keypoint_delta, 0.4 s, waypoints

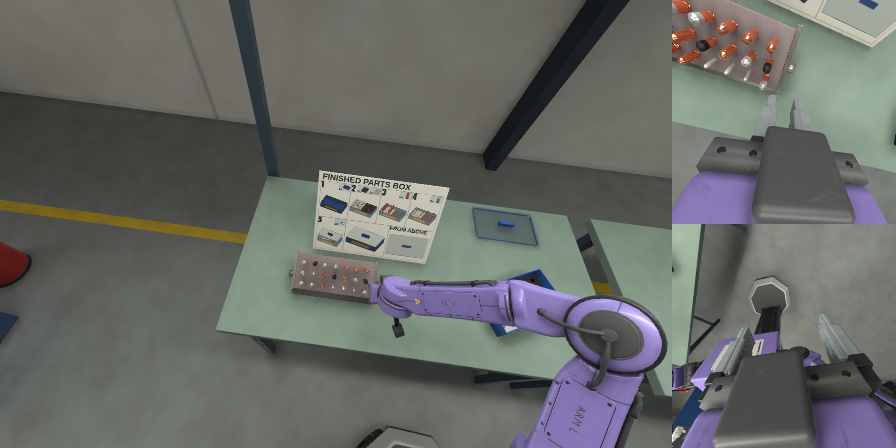R 813 354 -386, 0 100 0, 56 0 -83, 94. L 175 794 262, 3 93 36, 100 -3 1, 22. Base. Camera 1795, 5 85 52, 100 -5 0

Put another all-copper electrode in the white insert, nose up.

R500500500500500500500500500 L343526488502488526511485534 B500500500
